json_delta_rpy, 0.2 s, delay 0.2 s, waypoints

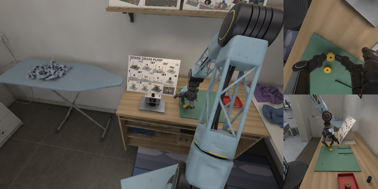R 588 -300 845, 0 0 -100, 99 11 0, 23, tips 0 -25 175, 30 103 173, 0 22 177, -30 103 172. Camera 19 184 1638, 68 -17 -71, -24 -97 0

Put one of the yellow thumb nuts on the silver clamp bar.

{"arm": {"position": {"x": 0.0, "y": -0.5, "z": 15.7}, "rotation": {"roll": 0.0, "pitch": -0.1, "yaw": 0.2}, "grip": 0.06, "thumb": {"thumb_x": 0.0, "thumb_y": 13.1, "thumb_z": -4.8}, "index": {"index_x": 0.0, "index_y": -3.7, "index_z": 2.2}, "middle": {"middle_x": 0.0, "middle_y": -20.5, "middle_z": -7.6}, "ring": {"ring_x": 0.0, "ring_y": -9.0, "ring_z": 4.3}}}
